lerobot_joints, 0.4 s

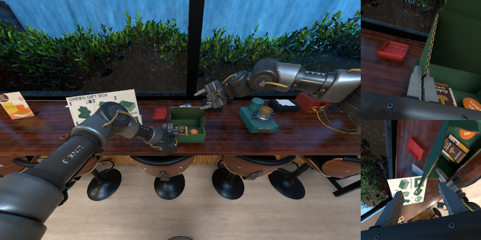R joints 107 36 -102 97 -37 1 22, 665 -101 333, 49 60 -64, -48 -43 -77, 64. L joints 87 0 -139 80 -18 -75 -23, 724 63 114, 99 1 -15, 1 -100 1, 2. Torso joints 916. Base. Head 0 40. Camera 135 -1 652, 77 0 -64, 0 -100 0
{"right_j1.pos": 107.3, "right_j2.pos": 35.7, "right_j3.pos": -102.3, "right_j4.pos": 97.3, "right_j5.pos": -36.6, "right_j6.pos": 1.4, "right_j7.pos": 22.3, "right_grip.pos": 58, "left_j1.pos": 86.9, "left_j2.pos": -0.3, "left_j3.pos": -138.8, "left_j4.pos": 79.6, "left_j5.pos": -18.3, "left_j6.pos": -75.2, "left_j7.pos": -22.8, "left_grip.pos": 2, "t1.pos": 916.1, "forward.pos": 0.0, "left.pos": 0.0, "turn_left.pos": 0.0, "pan.pos": 0.0, "tilt.pos": 40.1}

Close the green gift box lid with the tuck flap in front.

{"right_j1.pos": 101.7, "right_j2.pos": 19.2, "right_j3.pos": -98.1, "right_j4.pos": 65.9, "right_j5.pos": -43.4, "right_j6.pos": 15.3, "right_j7.pos": 43.6, "right_grip.pos": 58, "left_j1.pos": 87.0, "left_j2.pos": -0.4, "left_j3.pos": -138.9, "left_j4.pos": 79.7, "left_j5.pos": -18.0, "left_j6.pos": -75.4, "left_j7.pos": -22.6, "left_grip.pos": 0, "t1.pos": 916.1, "forward.pos": 0.0, "left.pos": 0.0, "turn_left.pos": 0.0, "pan.pos": 0.0, "tilt.pos": 40.1}
